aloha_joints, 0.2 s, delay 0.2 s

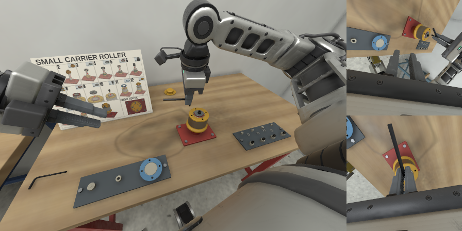R joints 96 58 -76 124 95 -104 2, 371 -223 185, 12 -6 -99, 89 -43 13, 5. L joints 101 52 -85 122 119 -56 -113, 353 34 234, 0 -70 -71, 0 -71 70, 22. Torso joints 363. Base. Camera 113 -37 420, 64 -32 -70, -45 -89 0
[1.764, 0.907, -1.479, 2.134, 2.081, -0.975, -1.964, 0.20, 1.668, 1.005, -1.323, 2.164, 1.664, -1.817, 0.033, 0.05, 0.363, 0.000, 0.000, 0.000]

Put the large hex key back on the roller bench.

[1.763, 0.908, -1.478, 2.135, 2.081, -0.973, -1.964, 0.20, 1.622, 0.872, -1.286, 2.277, 1.463, -1.568, -0.582, 0.00, 0.363, 0.000, 0.000, 0.000]
